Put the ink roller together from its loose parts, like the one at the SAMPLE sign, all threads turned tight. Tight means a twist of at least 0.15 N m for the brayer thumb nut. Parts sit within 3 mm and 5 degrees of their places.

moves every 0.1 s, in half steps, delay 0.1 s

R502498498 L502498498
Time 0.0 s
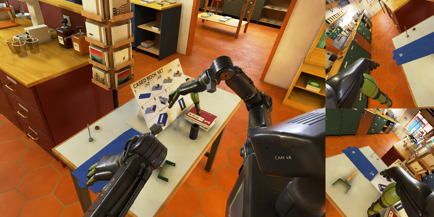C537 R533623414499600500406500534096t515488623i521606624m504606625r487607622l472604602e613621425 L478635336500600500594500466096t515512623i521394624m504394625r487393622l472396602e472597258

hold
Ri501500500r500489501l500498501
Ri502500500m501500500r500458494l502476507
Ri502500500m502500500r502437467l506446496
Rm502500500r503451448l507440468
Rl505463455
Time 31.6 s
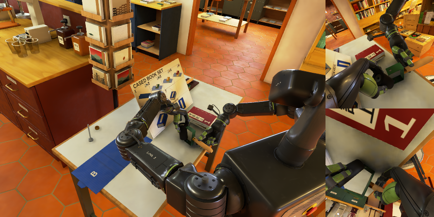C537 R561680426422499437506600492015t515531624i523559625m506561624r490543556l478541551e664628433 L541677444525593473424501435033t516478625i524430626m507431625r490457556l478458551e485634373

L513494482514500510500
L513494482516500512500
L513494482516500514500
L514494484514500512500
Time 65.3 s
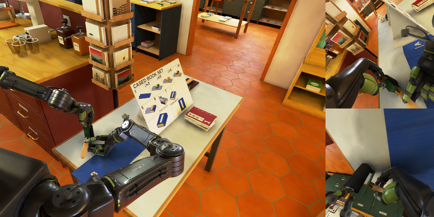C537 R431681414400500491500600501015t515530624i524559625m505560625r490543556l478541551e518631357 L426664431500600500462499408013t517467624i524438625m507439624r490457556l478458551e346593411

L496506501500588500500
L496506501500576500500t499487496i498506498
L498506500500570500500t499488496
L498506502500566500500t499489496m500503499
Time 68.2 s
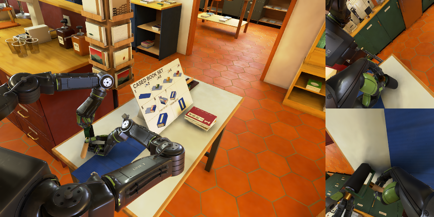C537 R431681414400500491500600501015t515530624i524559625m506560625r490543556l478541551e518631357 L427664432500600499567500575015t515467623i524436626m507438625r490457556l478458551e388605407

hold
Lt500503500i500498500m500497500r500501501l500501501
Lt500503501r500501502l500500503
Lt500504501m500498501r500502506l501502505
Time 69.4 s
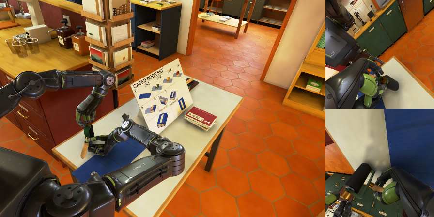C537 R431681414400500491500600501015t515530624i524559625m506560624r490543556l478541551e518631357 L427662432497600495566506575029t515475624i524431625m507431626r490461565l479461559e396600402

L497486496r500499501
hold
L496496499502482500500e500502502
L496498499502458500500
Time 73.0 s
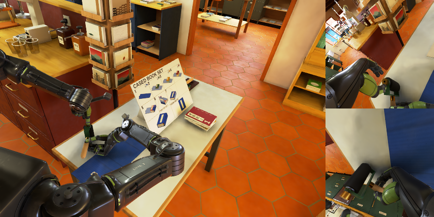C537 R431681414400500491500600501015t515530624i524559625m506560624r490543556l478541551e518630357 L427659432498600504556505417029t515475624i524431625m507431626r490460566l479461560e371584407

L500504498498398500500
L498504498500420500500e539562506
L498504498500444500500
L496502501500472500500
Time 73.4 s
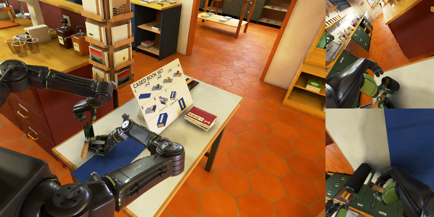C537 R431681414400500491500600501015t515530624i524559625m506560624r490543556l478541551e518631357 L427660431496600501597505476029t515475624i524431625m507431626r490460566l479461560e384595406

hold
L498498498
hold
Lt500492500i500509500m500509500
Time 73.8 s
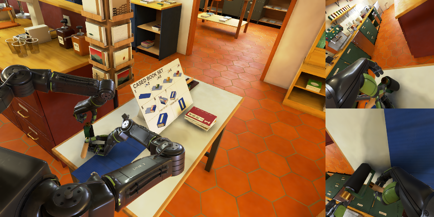C537 R431681414400500491500600501015t515530624i524559625m506560624r490543556l478541551e518631357 L427660431495600500599505489029t515475624i524431625m507431626r490460566l479461560e385598407

L498498498500500500500t500496499i500502499m500503499
Lt500499500i500502500m500502500
Lt500497500i500505500m500506500
Lt500497500i500504500m500505500
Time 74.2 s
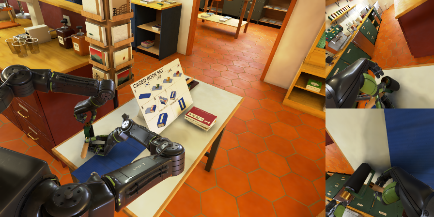C537 R431681414400500491500600501015t515530624i524559625m506560624r490543556l478541551e518631357 L427660431495600500599505489021t515471624i524435625m507435625r490460566l479461560e385598407

Lt500496500i500506500m500506500
L498502498t500496500i500504500
L498508498
L498514498t500499500m499502499
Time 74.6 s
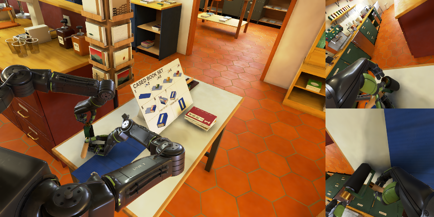C537 R431681414400500491500600501015t515530624i524559625m506560624r490543556l478541551e518631357 L427660431495600500599505489010t515467624i524441626m507442626r490460566l479461560e385598407

L500516498t501489497i499506498m499506497r500500499l500500498e503522504
L502516498500506500500t500499500i500501500m499500500r500500501l501500500e499524504
L501514496500528500500t500495498i499502499m500501500r500500499l500500499e490504504
L499514496500554500500t500493498i499504499m500503500r500500497l501500497e476480504
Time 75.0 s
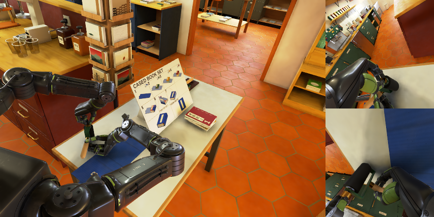C537 R431681414400500491500600501015t515530624i524559625m506560624r490543556l478541551e518631357 L427662431495600501599505487002t516462623i524445625m506446623r490460565l479461559e385601407

L497514496498584498500l501500497
L497512494498604500500t500492498m500503500r500500497l501499497
L495514493498614500500t500494498i499503499m500502500r500500497l501500498
L495512495498614500500t500497499i500502499m500500501l500500498e414472510
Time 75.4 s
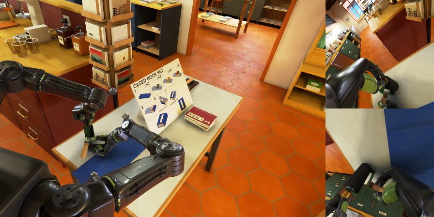C537 R432681414400500491500600501015t515530624i524559625m506560624r490543556l478541551e518631357 L427662431496600503583505445001t516462623i523445625m506447623r490460563l479461556e377594409

L493512495498616500500t500499500i500501500m500499501r500500497l500500498e404478508
L493512495498614500500t499501500m500498501r500499498l500499499e391492506
L491514495498616500500i500499500m500497501e385504501
L491514495500614502500t499502501i500499500r499499501l500499501e384510495
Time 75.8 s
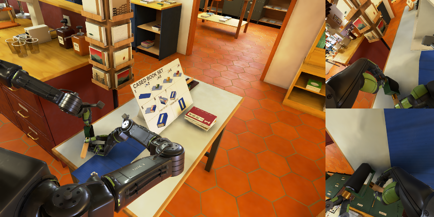C537 R431681414400500491500600501015t515530624i524559625m506560624r490543556l478541551e518631357 L427662431501600505504505400000t516462623i523445625m506448623r491460559l479460553e357589410

L491514497500604502500r499499502l500500502e401516492
L489514498498596502500t499500500i500501500m500499501e421514489
L490514500498582502500e450510490
L492514499498566500500r500500499e470506493
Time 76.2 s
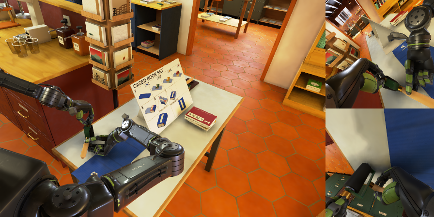C537 R431681414400501491501600501015t515530624i524559625m506560624r490543556l478541551e518631357 L427662431503600504439506421001t516461623i523444625m506447623r490459560l479460555e336590408

L492514501498558500500t500501500m500498501l500500499
L492514501500554502500
L494514501500554502500e486550510
L494514501498556502500t499500500m500499501
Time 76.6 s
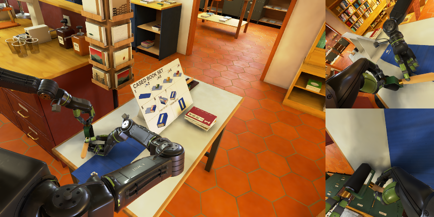C537 R431681414400501491501600501015t515530624i524559625m506560624r490543556l478541551e518631357 L426662431506600502407506463001t516462623i523445625m506447623r490459560l478460554e331591407

L494514501498556500500t499498500
L494514499498558500500i500501499r500499499l501499499
L494514501498568502500
L496514501500586502500t499499500i500501500e552552520
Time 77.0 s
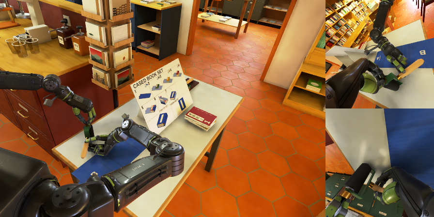C537 R431681414400501491501600501015t515530624i524559625m506560624r490543556l478541551e518631357 L426662431506600500400506504001t516461623i524444625m506447624r490459560l478460554e330604410

L498514502500598502500t499500500e580540521
L498514502500606502500t499501500e604532519
L500514500500612502500t499502500i500501500m501499501r500500501l500501501e630526515
L500514500500616502500m501498501r500501501e640518501
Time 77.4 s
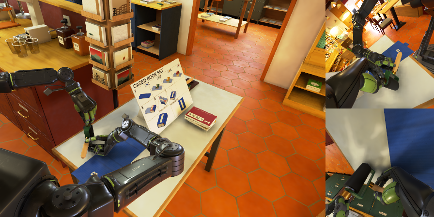C537 R431681414400501491501600501015t515530624i524559625m506560624r490543556l478541551e518631357 L426662432505600497425506566001t516461623i524444625m506447624r490458559l479459553e346612414

L500514500500606502500t499503500r500501502l500501502e636506490
L500514500498584502500t499501500m500498501
L500512500500558502500t499499500i499501500m500499501
L498512498500528502500t499496499i499502499m500501500r500499499l501499499
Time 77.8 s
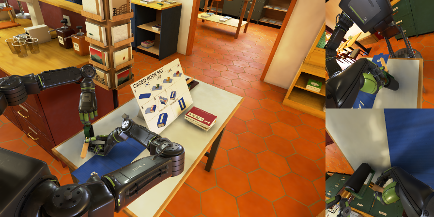C537 R431681414400500491500600501015t515530624i524559625m506560624r490543556l478541551e518631357 L427662432501600494491506599001t516462623i524445625m506447623r490459561l478460555e372613413

Lt500495499i499503499r500500497l501499498
Lt500496499r500500497
Li500502499r500499497l500500498
L498510498t499498499m500499500l500500498
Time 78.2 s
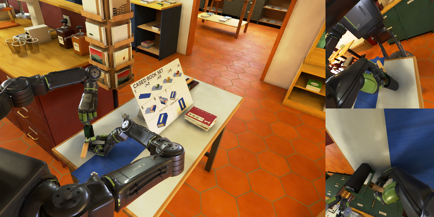C537 R431681414400500491500600501015t515530624i524559625m506560624r490543556l478541551e518631357 L427662432500600494503506600000t516461623i523444625m506447623r490459559l479459554e377613412

L498506498m500499501l500499499
L497500496
L497494496t500495499i499503499m500501500
L497488496t500494498i499504499l500500499
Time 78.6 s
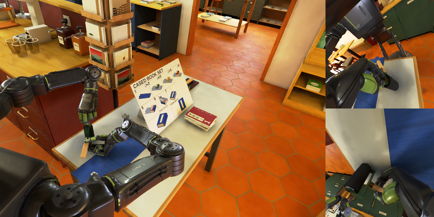C537 R431681414400500491500600501015t515530624i524559625m506560624r490543556l478541551e518631357 L427662432500600494503506600001t516462623i524444624m506447623r490458557l478458552e377613412

L497480496r499499499
L497480496t500499500i499502500m500499501
L498488498t499506503i501496502m500495502r500502506l501502506
L498494498500492500500i501496501
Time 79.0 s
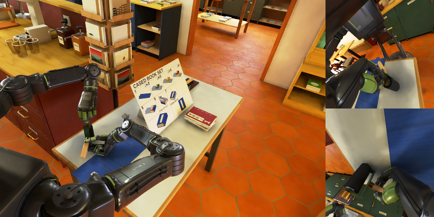C537 R431681414400500491500600501015t515530624i524559625m506560624r490543556l478541551e518631357 L427660432500600494503506600000t516458622i523447624m506448624r490457556l478458551e376612412

L498498498502470500500
L496500499502442500500r500500502l500500502e429500514
L494498499500414498500r500500502l500500502
L493498497500396498500r500500502e376496510
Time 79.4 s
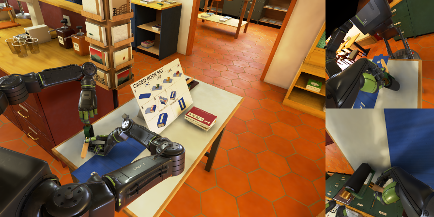C537 R431681414400500491500600501015t515530624i524559625m506560624r490543556l478541551e518630357 L427659432500600495487505599006t515464625i524443625m506443625r490459563l479460557e368612413

L495498497500388500500r500500502
L497496496500388500500l500500501e382480487
L497496496500394498500
L497498496502402498500e421456476
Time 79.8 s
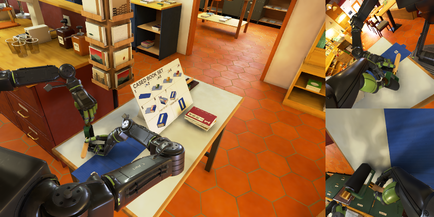C537 R431681414400501491501600500015t515530624i524559625m506560624r490543556l478541551e518630357 L426659432503600497416504555006t515464625i524443625m506443625r490459565l479461559e342609413

L499498496502416498500
L501496496500430498500
L502498498500438498500r500501501e497430482
L500498498500442498500
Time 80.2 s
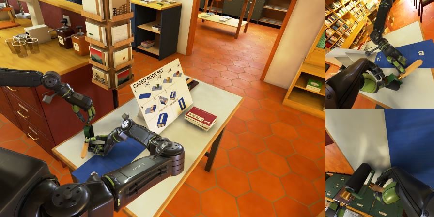C537 R431681414400501491501600501015t515530624i524559625m506560624r490543556l478541551e518631357 L426659431505600500400505494006t515464625i524443625m506443625r490459565l478461560e330599408

L499496496500444500500
L499498496500444500500e521458491
L502498498500446500500e511498502
Rt503530487m500489494 L502498498500442500500e509532515
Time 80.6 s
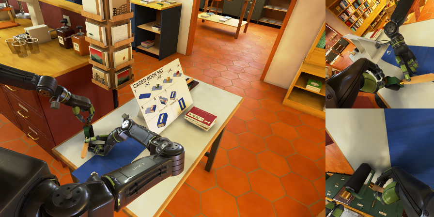C537 R431681414400501491501600501015t515530624i524559625m506560624r490543556l478541551e518631357 L426659431505600502411505455006t515464625i524443625m506443625r490460566l478461560e333585405

L502498500500426500500e524536520
L502496500500406500500
Ri496483493m499490495 L504496497500396500500
L506496497502390500500
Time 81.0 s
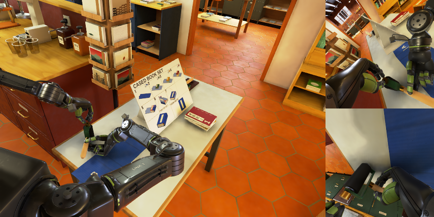C537 R431681414400501491501600500015t515530624i524559625m508560624r490543556l478541551e518631357 L426659431503600503448504415006t515464625i524443625m506443625r490460566l478461560e338590408

R500502498500500502500 L504500499502386500500e620492505
R500502498t503530488i499485494 L502500500500386500500
L502498498498386500500e614502490
L500500498498386502500
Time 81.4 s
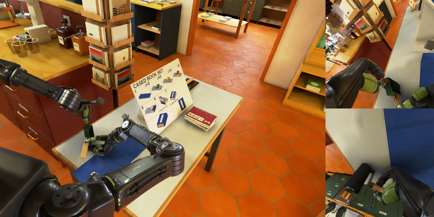C537 R431681414400500491500600500015t515530624i522559625m507560624r490543556l478541551e518631357 L427659431500600505527505404006t515464625i524443625m506443625r490460566l478461560e361589410

L500500498498384502500e595522485
L500504498498388500500e582522482
L500504500500408500500e557534491
L498504500500432500500
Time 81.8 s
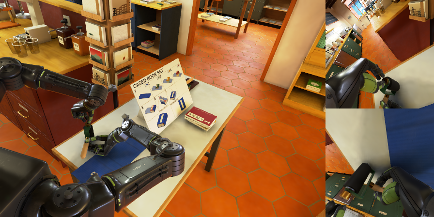C537 R431681414400500491500600500015t515530624i523559625m507560624r490543556l478541551e518631357 L427659431496600502590505457006t515464625i524443625m506443625r490460566l478461560e381592407

L496502499500460500500
L498500498
hold
hold
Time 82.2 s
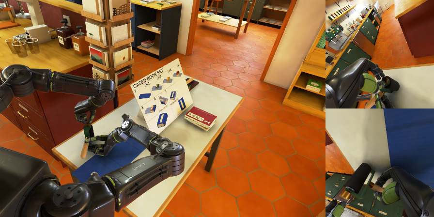C537 R431681414400500491500600500015t515530624i523559625m507560624r490543556l478541551e518631357 L427660431495600500599505489006t515464625i524443625m506443625r490460566l478461560e386597406

L498506498500500500500e496514503
L498514498e501520504
L500518498e503522504
L500516498500504500500e501520504
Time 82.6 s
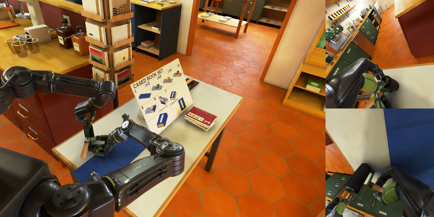C537 R431681414400500491500600500015t515530624i523559625m507560624r490543556l478541551e518631357 L427662431495600500599505489006t515464625i524443625m506443625r490460566l478461560e386600407

L500514498500524498500m500499501e493506505
L500512498500548498500e481486505
L499512496500578498500m500498502e465472508
L497512496500602500500e445462509
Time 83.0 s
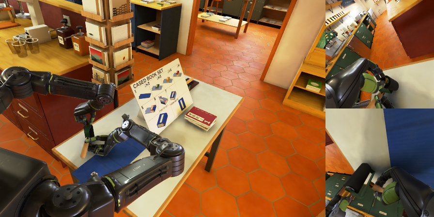C537 R431681414400500491500600500015t515530624i523559625m508560624r490543556l478541551e518631357 L427662431495600502596505472006t515464625i524442625m506444624r490460566l478461560e383599408

L495512497500612500500t499499499m501497503e431466511
L495512497498614500500m501496503e417474512
L495512497498614500500e404480510
L495512495498614500500m501495504e394492507
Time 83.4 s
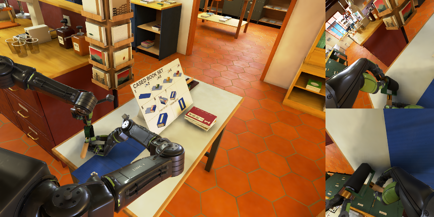C537 R431681414400500491500600500015t515530624i523559625m508560624r490543556l478541551e518631357 L427663431498600505548506412005t515464624i524443625m506445624r490460566l478461560e369591410

L493512495498614500500i499501500e385502503
L493512495498614500500t499499500m500494504e384510497
L493512495498608500500m500493504e399518492
L493514497498600500500i500501500m500492505e417514489
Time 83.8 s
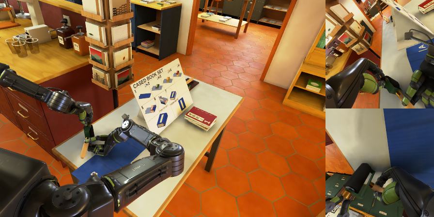C537 R431681414400500491500600500015t515530624i523559625m508560624r490543556l478541551e518631357 L427663431502600505467505406005t515464624i523442626m506446624r490460566l478461560e346589410

L493514497498586500500m501491505e443508489
L493514497498570500500i500502500e466504491
L493514497498560500500m501490505
L493514497498556500500
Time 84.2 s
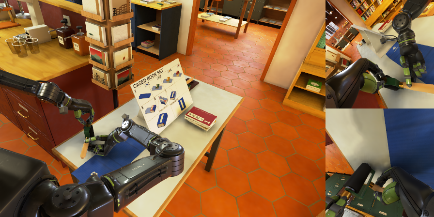C537 R431681414400500491500600500015t515530624i523559625m508560624r490543556l478541551e518631357 L426662431504600503418505443005t515463624i524442626m506445624r490460566l478461560e333590407

L496514499498554500500i500502499m501490505e483546509
L496516499498554500500m501490505
Rm498489495 L496514499498558500500i500502499m501489505
L495514497498558502500t500501500
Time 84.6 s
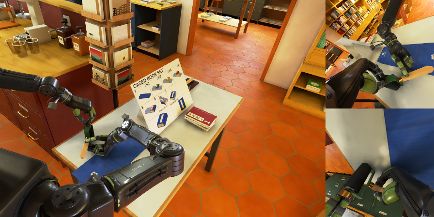C537 R431681414400500491500600500015t515530624i523559625m507560624r490543556l478541551e518631357 L426662431506600502402506480005t515463624i524442626m506444625r490460566l478461560e330597408

L495514497498566502500
Rm499488494 L498516498498582502500m501489505e548558521
L498516498498598502500m501489505e575550522
L500516498498608502500e605534521
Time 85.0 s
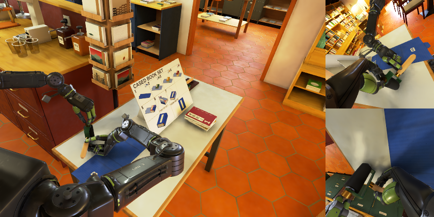C537 R431681414400500491500600501015t515530624i523559625m507560625r490543556l478541551e518631357 L426662432506600499404506529006t514464624i524442626m506443625r490460566l478461560e334609411

L500516498498614502500i499504499e626528516
L500516498498616502500i499504498m500488505e642518503
L499516496499610504500e642510491
L499514496501590504500e619506485
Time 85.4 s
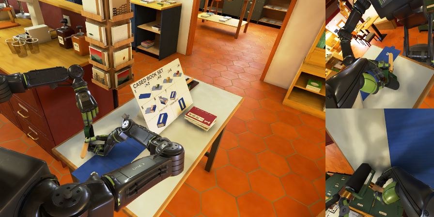C537 R431681414400500491500600501015t515530624i523559625m507560625r490543556l478541551e518631357 L427662432505600495455506589006t514464624i524442626m506444625r490460566l478461560e358613414

L497512496501562504500m501487506
L495512497500534502500
Lm501486506
L496512499
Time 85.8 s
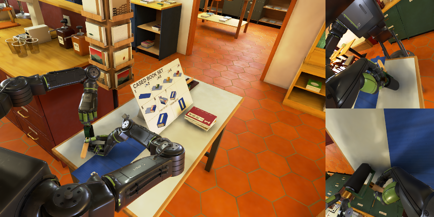C537 R431681414400500491500600501015t515530624i523559625m507560625r490543556l478541551e518631357 L427662432501600494500506600006t514464624i524442625m506444624r490460566l478461560e376613412

Lt501499500m501485506
Lt501499501
Lm502485507
L495506497i499504500m502485507
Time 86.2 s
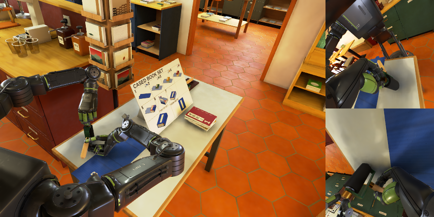C537 R431681414400500491500600501015t515530624i523559625m507560625r490543556l478541551e518631357 L427662432501600494503506600006t515464624i524442625m506444624r490460566l478461560e376613412

L497502496t501500500m502484507
L497498496
L497494496500500502500i500499500
L497494496t500500499i501497500m500493502
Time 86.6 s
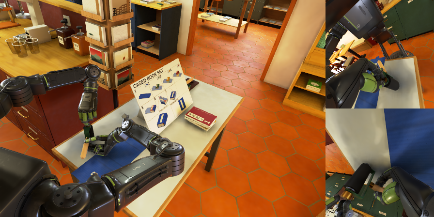C537 R431681414400500491500600501015t515530624i523559625m507560625r490543556l478541551e518631357 L427661432501600494502506600007t516463625i523446625m507437628r490460566l478461560e376613412

Lm499510496
Lm498513495
hold
R498498498500500500500 Lm500504498
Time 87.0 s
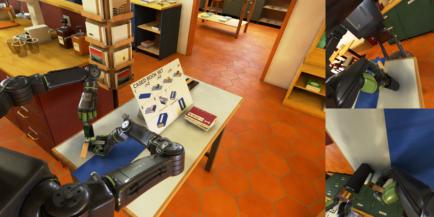C537 R431681414400500491500600500015t515530624i523559625m507560625r490543556l478541551e518631357 L427661432500600494502506600007t516463624i524443625m507438627r490460566l478461560e376612412

hold
Lm500501499
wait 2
L497492496
L497488494
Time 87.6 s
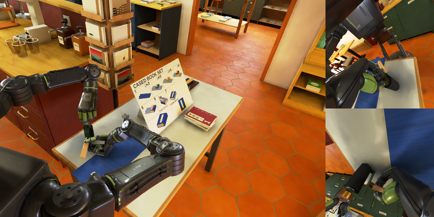C537 R431681414400501491501600500015t515530624i523559625m507560625r490543556l478541551e518630357 L427661432500600494502506600005t516463624i524443625m506443625r490460566l478461560e376612412

L497488494
L497494496500496500500
L498496498500476500500
L498498498502452500500
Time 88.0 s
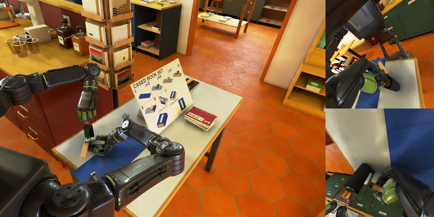C537 R431681414400500491500600500015t515530624i523559625m507560625r490543556l478541551e518630357 L427659431500600494501506600005t516463624i524443625m506443625r490460566l478461560e375612412

L494500499502424500500e407502513
L493500497500400500500
L493496497500388500500e368494499
L495496497500386498500
